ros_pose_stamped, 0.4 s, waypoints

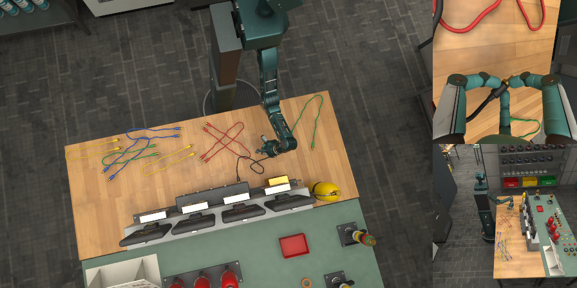R 57 -413 62, -9 48 -87, 57 74 35, 17, tips 0 -17 135, 14 8 135, -16 9 135. Base. Camera -273 -564 1482, 3 14 -99, 98 -21 0
pose: {position: {x: 0.0566, y: -0.4131, z: 0.0618}, orientation: {x: -0.280, y: -0.926, z: -0.224, w: 0.118}}
gripper: {position: 0.0174}
thumb: {thumb_x: 0.0000, thumb_y: -0.0166, thumb_z: 0.1351}
index: {index_x: 0.0138, index_y: 0.0080, index_z: 0.1355}
middle: {middle_x: -0.0160, middle_y: 0.0093, middle_z: 0.1352}
base: {forward: 0.0000, left: 0.0000, turn_left: 0.000}

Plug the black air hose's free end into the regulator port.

pose: {position: {x: 0.0731, y: -0.4256, z: 0.0706}, orientation: {x: -0.422, y: -0.874, z: -0.241, w: -0.017}}
gripper: {position: 0.0022}
thumb: {thumb_x: 0.0000, thumb_y: -0.0144, thumb_z: 0.1338}
index: {index_x: 0.0138, index_y: 0.0079, index_z: 0.1345}
middle: {middle_x: -0.0130, middle_y: 0.0053, middle_z: 0.1323}
